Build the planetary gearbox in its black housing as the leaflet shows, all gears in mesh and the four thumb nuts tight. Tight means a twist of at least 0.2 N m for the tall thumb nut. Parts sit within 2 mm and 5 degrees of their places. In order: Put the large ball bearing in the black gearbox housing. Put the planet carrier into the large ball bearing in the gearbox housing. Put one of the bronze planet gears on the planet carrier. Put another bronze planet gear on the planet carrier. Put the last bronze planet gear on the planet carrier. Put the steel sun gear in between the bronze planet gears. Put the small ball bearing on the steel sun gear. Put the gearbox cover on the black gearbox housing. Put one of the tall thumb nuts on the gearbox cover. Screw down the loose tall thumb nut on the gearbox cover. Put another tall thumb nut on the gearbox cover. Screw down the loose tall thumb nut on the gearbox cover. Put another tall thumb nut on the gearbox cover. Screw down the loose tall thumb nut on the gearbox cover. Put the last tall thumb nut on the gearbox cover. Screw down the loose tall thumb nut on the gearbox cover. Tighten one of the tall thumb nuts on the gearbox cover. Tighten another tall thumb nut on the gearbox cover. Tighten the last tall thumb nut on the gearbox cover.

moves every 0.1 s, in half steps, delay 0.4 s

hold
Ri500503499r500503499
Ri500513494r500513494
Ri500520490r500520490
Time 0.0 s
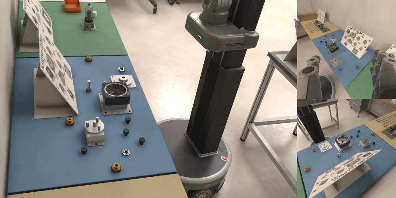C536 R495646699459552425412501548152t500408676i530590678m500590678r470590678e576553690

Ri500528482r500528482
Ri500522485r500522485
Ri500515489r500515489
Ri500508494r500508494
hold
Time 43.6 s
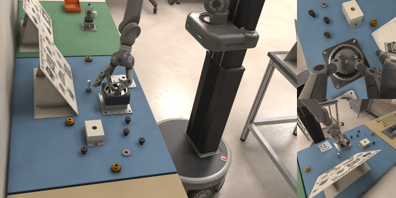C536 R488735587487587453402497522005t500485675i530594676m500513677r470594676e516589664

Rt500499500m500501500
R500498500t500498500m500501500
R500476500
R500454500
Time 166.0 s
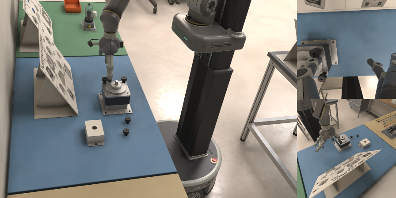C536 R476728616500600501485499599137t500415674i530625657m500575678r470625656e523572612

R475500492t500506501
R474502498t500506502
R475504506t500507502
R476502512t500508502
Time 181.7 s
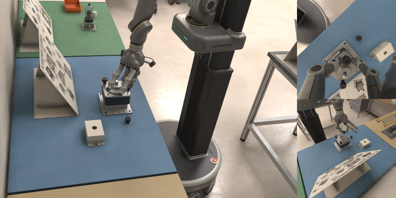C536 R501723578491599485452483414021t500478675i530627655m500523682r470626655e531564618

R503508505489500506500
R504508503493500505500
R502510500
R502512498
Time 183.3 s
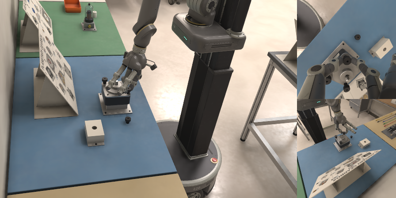C536 R502727578484597480442475423021t500479675i530627655m500523682r470626655e532565613

R502500498502546500500
R502500498500552500500
R501502496500560500500
R501502496502566500500
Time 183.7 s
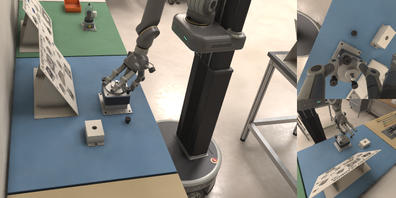C536 R502727578480597485424475440021t500479675i530627655m500523682r470626655e537565608

R501500496502568500500
R501500496502568500500
R500502498502568500500e567532441
R498502498502568502500
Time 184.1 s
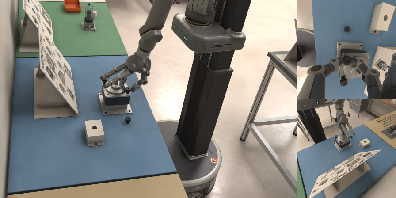C536 R503727578476597494406476477021t500479675i530627655m500523682r470626655e548566597

R498502498502568502500
R498500498502564500500
R498500498500540500500
hold
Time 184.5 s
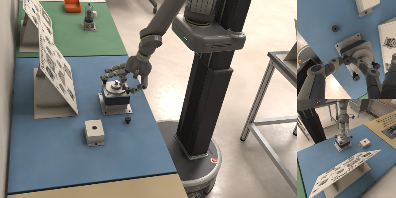C536 R503727577477597508407476528021t500479675i530627655m500523682r470626655e563572584

hold
hold
hold
R500502502
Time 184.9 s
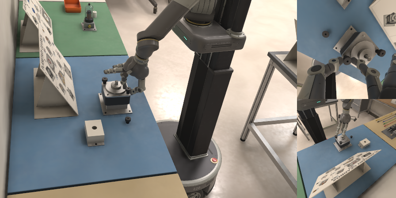C536 R503727577481597516424476560021t500479675i530627655m500523682r470626655e572579576

hold
R500502502
hold
hold
R498502502500516500500t500499501m500494499
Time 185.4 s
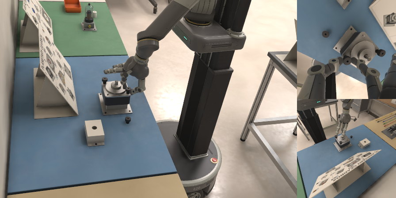C536 R503727577481597516424475560021t500479675i530627655m500523682r470626655e572579576

R498502500500532500500t500500501m500499500
R498502500502536500500t500499500m500502500
R498500500500534500500t500498499m500503499
R498484500500522500500t500497499m500504499
R498468502t500492500m500509498
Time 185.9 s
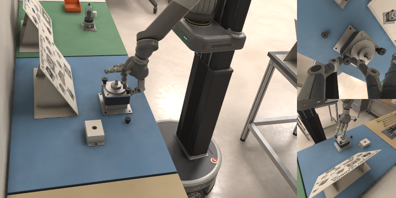C536 R502727577483597518431475568022t500477676i530627655m500523682r470626655e573581574

R493462507496500497500t500482500i500499501m500513498r500499501
R487466516491500492500t500475500m500518497
R473482528484500487500t500472500i500498501m500521498e436460544
R465498537478500484500t500471500i500499501m500524499r500499501e411468545
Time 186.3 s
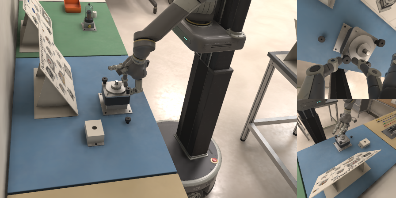C536 R502725577486597521443475579028t500475675i530627655m500526681r470626655e576583572

R465512539476500484500t500471500m500526499e401480544
R470524531480500488500t500473500m500525500e406490540
R482536519489500494500t500483500e424504527
R494540509t500492500
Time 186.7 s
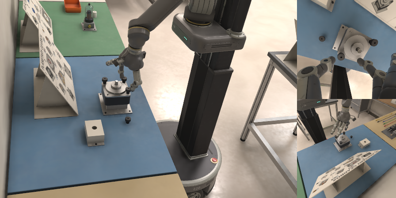C536 R498719581493599512442486580073t500450676i530625657m500547678r470625656e569576579

R499528504
hold
hold
hold
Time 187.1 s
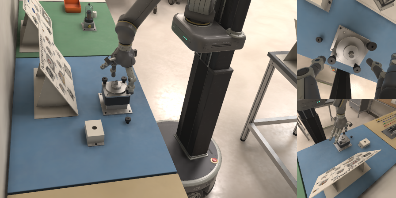C536 R493726586500600501441500581127t500423676i530625656m500574679r470625657e550574587

hold
hold
hold
R484498509
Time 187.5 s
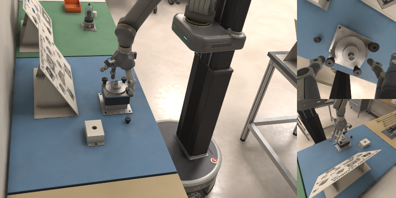C536 R493728586500600501441500581129t500422676i530625657m500575679r470625657e547576586

R471498517498500500500
R469498517
R471496517t500503500
R478496523t500506501
R487496526500500500500t500508501
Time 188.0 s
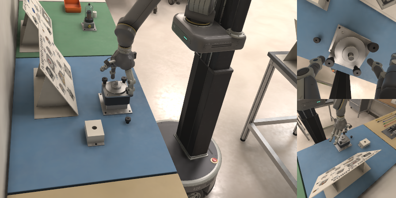C536 R492728587500600501441499581129t500422676i530625657m500575679r470625657e546576586

R498498532t500509502
R511498532t500509502
R522500528t500507501
R527502521
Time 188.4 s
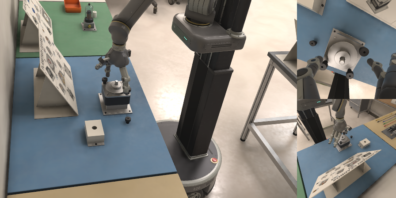C536 R486727589500600500442500581135t500417675i530625657m500575679r470625657e542577588

R528504513t500498500
R528504505t500495500
R529502497t500493499
R530504489t500491499
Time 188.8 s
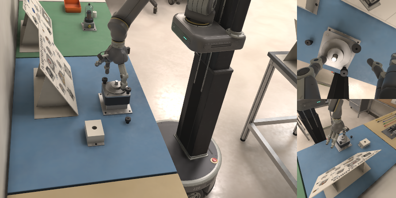C536 R486727595500600499444501583123t500428677i530625657m500575679r470625657e540575591

R524504478t500488498
R516506468t500485497
R504504464t500483497
R493504460t500481496
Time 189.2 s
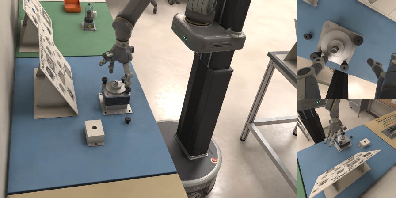C536 R491727598500600499442501582119t500433678i530625657m500575679r470625657e542573593

R480502462t500482496
R474500475t500491497
R477498490t500498499
R478496496t500501500
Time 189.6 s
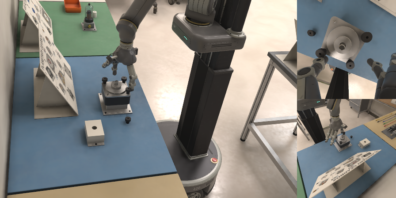C536 R495728595501600500440501580122t500430677i530625657m500575679r470625657e543573591

R477498502t500504501
R476498508t500505501
R481498517t500507502
R488496524t500509502
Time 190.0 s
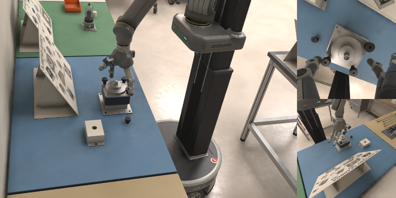C536 R490728589500600500441500581139t500413673i530625657m500575679r470625657e544576588

R497498528t500511503
R509498532t500513503
R519500532t500513503
R528502527t500510502
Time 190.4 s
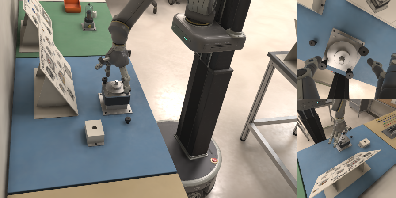C536 R486727590500600500442501581139t500413673i530625657m500575679r470625657e542576589

R535504518
R532502505t500499501
R529504497t500496500
R528504491t500493499
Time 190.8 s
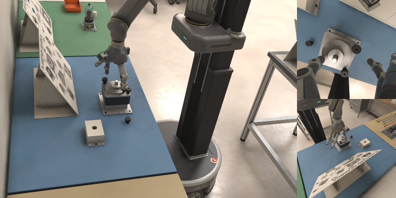C536 R486727596500600499445501583125t500427676i530625657m500575679r470625657e540574592

R524504480t500489498
R517504471t500486498
R506504465t500483497
R495506459t500480496
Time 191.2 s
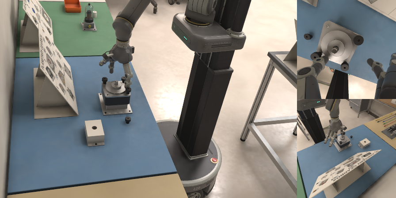C536 R491727597500600499443501582119t500433678i530625657m500575679r470625657e541573593

R483502460t500480496
R469498466t500485496
R472500487
R476498498t500499499
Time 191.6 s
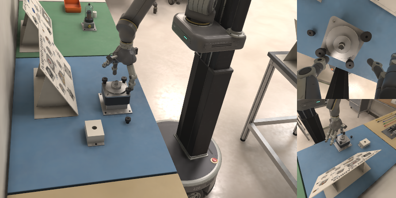C536 R495728595501600499440501580119t500432678i530625657m500575679r470625657e543573592

R477496502t500502500
R479496506t500505501
R483498517t500507502
R488498524t500509502
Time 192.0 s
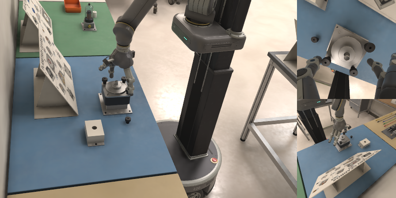C536 R491728589500600500441500581139t500413673i530625657m500575679r470625657e544575588

R497498528t500511503
R507498532t500513504
R519500532t500514504
R530502528t500511503
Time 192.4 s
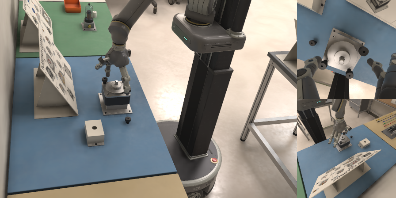C536 R486727590500600500442501582139t500412673i530625657m500575679r470625657e541576589

R537504519
R532504505t500500501
R529504497t500496499
R528504491t500493498
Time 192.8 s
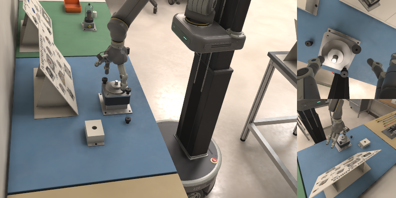C536 R485727595500600499445501584126t500426677i530625657m500575679r470625657e540574592

R524504480t500490498
R517504471t500486497
R506504465t500482497e518510477
R495504459t500479496
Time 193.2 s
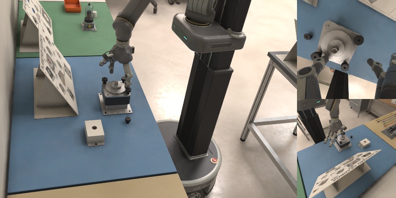C536 R491727597500600499443501582119t500433678i530625657m500575679r470625657e541573593

R483504460t500480495
R471500469t500485495
R481500491
Rt500499499
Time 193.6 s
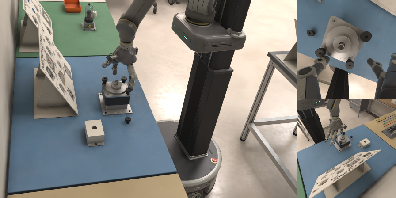C536 R495728595501600499440501580118t500433678i530625657m500575679r470625657e543573592

Rt500502501
Rt500504502
Rt500507503
Rt500509503
